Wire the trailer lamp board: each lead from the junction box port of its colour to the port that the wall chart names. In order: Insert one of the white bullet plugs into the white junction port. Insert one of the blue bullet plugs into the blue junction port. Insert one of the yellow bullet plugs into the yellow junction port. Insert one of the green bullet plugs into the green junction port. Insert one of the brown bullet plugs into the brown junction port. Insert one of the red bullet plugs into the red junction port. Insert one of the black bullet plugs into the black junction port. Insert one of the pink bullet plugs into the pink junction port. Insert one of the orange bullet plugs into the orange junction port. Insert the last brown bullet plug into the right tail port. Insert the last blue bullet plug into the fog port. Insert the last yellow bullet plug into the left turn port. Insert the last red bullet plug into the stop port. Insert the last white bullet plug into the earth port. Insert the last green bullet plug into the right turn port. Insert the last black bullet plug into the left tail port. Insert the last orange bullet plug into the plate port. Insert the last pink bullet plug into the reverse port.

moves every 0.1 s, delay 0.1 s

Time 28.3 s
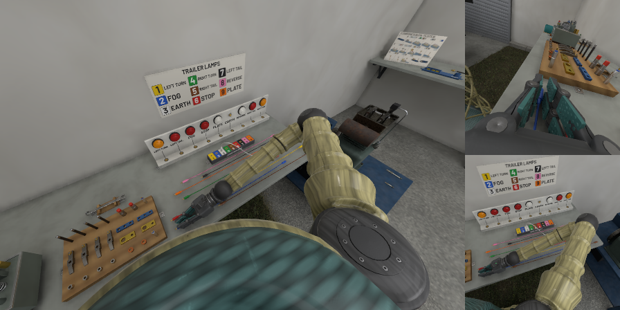C549 R444679308421533448445499583011e583600383 E474549

R501496499
R502492501500500499500
R504485508500500498500
R507479516499500497500
R510476526498501495500
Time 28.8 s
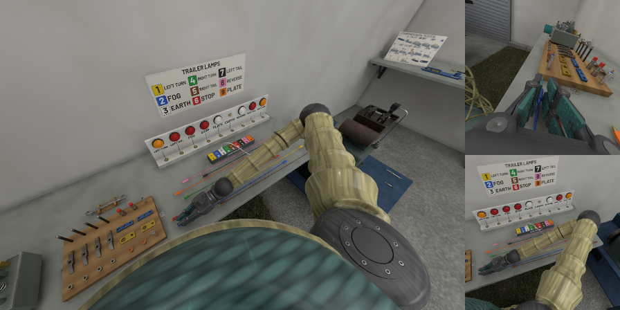C549 R445674311422535448445501584011e583595383 E474549

R512476535498502493500e505440504
R512477539498502491500e505440500
R512480539499502489500e500439498
R511482539500502488500e493440496
R509482537501501487500e488437495
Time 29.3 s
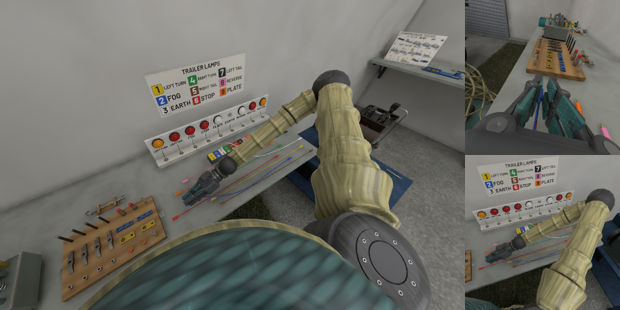C549 R452663328425543450449510585011e585564384 E474549

R508481537502500486500e483435493
R508482538503500484500e475433490
R508484538505500482500e466429486
R507485539507500480500e456428482
R507488540508501477500e446431478
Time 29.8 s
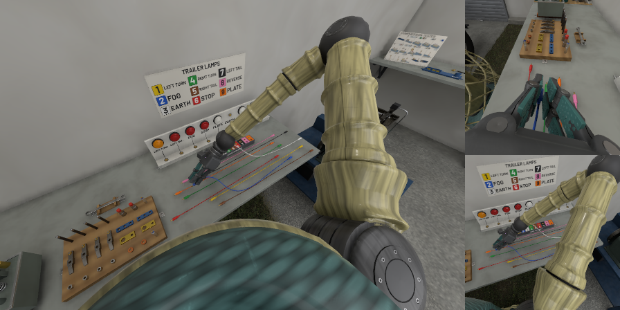C549 R457652351441566454455520587011e575530379 E474549

R507492542508502474500e438438476
R507498542509504473500e433448476
R506502541509505473500e430459477
R506503540509506474500e431470478
R506504539510507475500e429477476
